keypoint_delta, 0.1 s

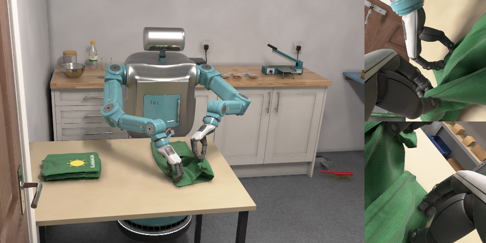R 9 839 1579, 8 100 5, 59 -1 -81, 31, tips 15 24 124, 21 69 125, 4 70 125. L 116 762 1624, 15 96 -26, 78 5 62, 2, tips 15 -39 124, 21 -56 125, 4 -56 125. Base. Camera 856, 2 35 94, 100 -5 0

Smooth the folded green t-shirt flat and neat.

R493503499497500504500500496t500500500i501500500m500501501 L500500500496500497503501502t501499500i500501500m500500500 B500500500
